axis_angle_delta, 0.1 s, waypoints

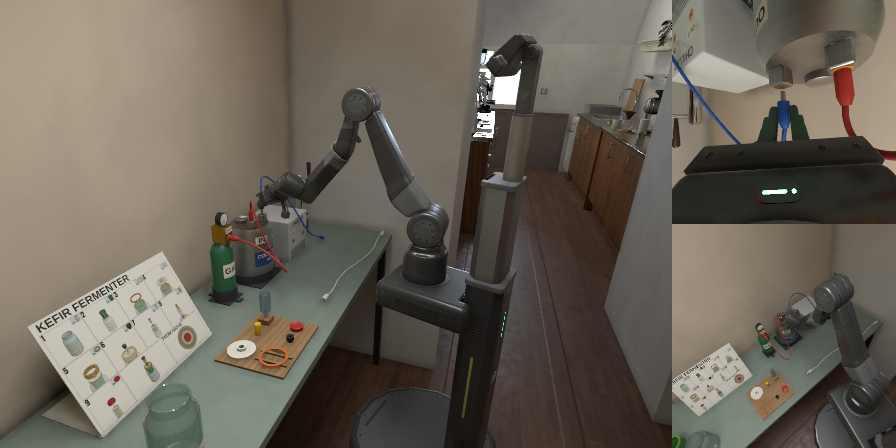R 693 101 1076, 82 -21 -54, 25 97 0, 16. Base. Camera -429 1208 1593, 54 -76 -36, -82 -58 1

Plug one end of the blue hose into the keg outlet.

position: 0.2 0.0 -1.2; rotation: -0.45 -0.88 -0.16 1.0; gripper: 0.0
base: 0.0 0.0 0.0
